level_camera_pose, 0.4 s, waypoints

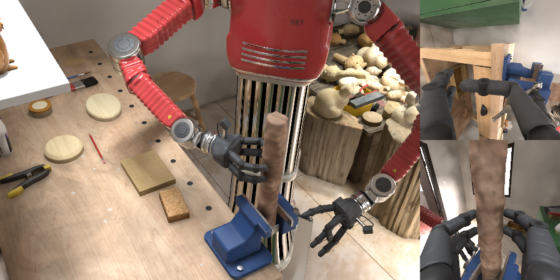R 152 789 891, 86 0 -52, -52 0 -86, 44, tips 19 -29 146, 18 31 146, -18 31 146, -18 -30 146. L 303 1047 889, -82 36 -44, -32 -93 -16, 28, tips 18 -30 107, 18 -74 147, -18 -74 147, -18 85 141. Camera 1932, 1 62 78, 100 -1 0
R538697473586500448448500414044t500500500i500500500m500500500r500500500 L576762472418536456468407484028t500500500i500500500m500500500r500500500

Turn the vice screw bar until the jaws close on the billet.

R538698473586500448448500414029t500527490i500456480m500456479r500541482 L578768470419538455467407482028t500500502r500486506
